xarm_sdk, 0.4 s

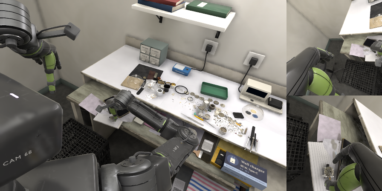R 503 -210 850, -1 0 -100, 96 29 -1, 26, tips 15 18 124, 15 76 125, 6 43 74, -10 41 65, -21 39 59. L 359 -40 1223, 0 0 -100, -100 0 0, 96, tips 15 12 123, 21 -106 124, 4 -106 125, -13 -107 122, -28 -104 102. Camera -110 -171 1544, 71 -23 -67, -25 -97 7
right.set_servo_cartesian([502.9, -210.1, 849.7, -179.2, -0.2, 106.8])
right.set_gripper_position(231)
right.move_thumb(14.8, 18.4, 124.4)
right.move_index(15.2, 75.6, 125.5)
right.move_middle(6.0, 43.4, 73.9)
right.move_ring(-9.9, 40.5, 65.5)
right.move_little(-21.1, 39.0, 59.3)
left.set_servo_cartesian([358.9, -39.5, 1222.7, 180.0, 0.0, -90.0])
left.set_gripper_position(850)
left.move_thumb(15.0, 12.0, 123.1)
left.move_index(21.1, -105.7, 124.2)
left.move_middle(4.0, -106.2, 125.3)
left.move_ring(-12.5, -106.9, 121.5)
left.move_little(-28.1, -104.4, 102.2)

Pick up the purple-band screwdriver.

right.set_servo_cartesian([502.8, -209.5, 891.3, -179.2, -0.2, 106.8])
right.set_gripper_position(232)
right.move_thumb(14.9, 18.6, 124.4)
right.move_index(15.2, 75.6, 125.4)
right.move_middle(5.8, 43.7, 73.7)
right.move_ring(-9.9, 40.6, 66.0)
right.move_little(-20.8, 39.0, 59.3)
left.set_servo_cartesian([358.7, -39.6, 1222.7, 180.1, 0.0, -90.0])
